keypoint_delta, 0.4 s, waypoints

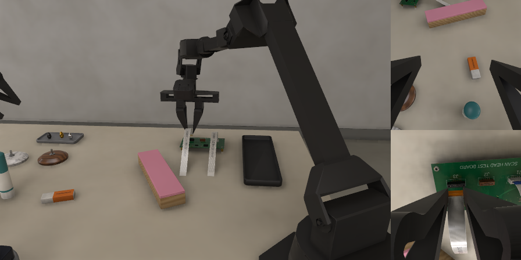R -21 319 787, -2 99 -12, 99 1 -13, 14. L -367 181 576, 78 62 7, 3 7 -100, 66. Camera 364, -1 38 93, 100 2 0

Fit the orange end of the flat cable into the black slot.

R499500503512500498492499500 L500500500500500500500500500
